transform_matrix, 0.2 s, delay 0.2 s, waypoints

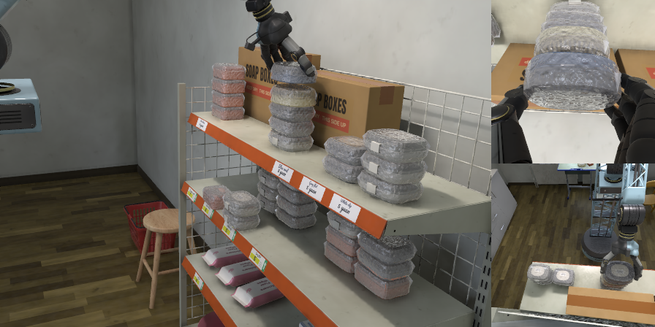R 894 -21 548, 58 0 -82, 0 100 0, 136, tips 0 -82 176, 30 78 178, 0 77 178, -30 70 179. Camera 121 -1292 690, 42 86 -29, 90 -43 3
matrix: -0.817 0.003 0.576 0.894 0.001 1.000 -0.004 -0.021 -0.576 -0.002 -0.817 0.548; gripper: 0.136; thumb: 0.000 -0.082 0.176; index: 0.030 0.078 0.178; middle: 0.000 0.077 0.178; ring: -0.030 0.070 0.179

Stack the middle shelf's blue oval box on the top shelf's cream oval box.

matrix: -0.818 0.003 0.576 0.895 0.001 1.000 -0.003 -0.024 -0.576 -0.002 -0.818 0.541; gripper: 0.122; thumb: 0.000 -0.071 0.178; index: 0.030 0.070 0.179; middle: 0.000 0.070 0.179; ring: -0.030 0.069 0.180
